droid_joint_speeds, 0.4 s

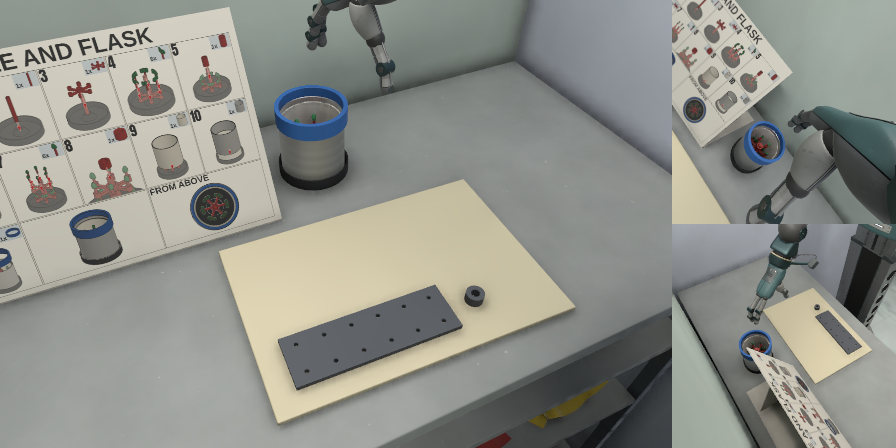R joints -10 41 100 2 1, 666 123 225, 0 1 -100, 99 16 0, 96, tips 16 -23 117, 21 116 118, 4 117 119. Torso joints 817. Base. Camera 131 447 573, 61 -34 -72, -50 -87 -1

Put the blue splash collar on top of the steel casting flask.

done
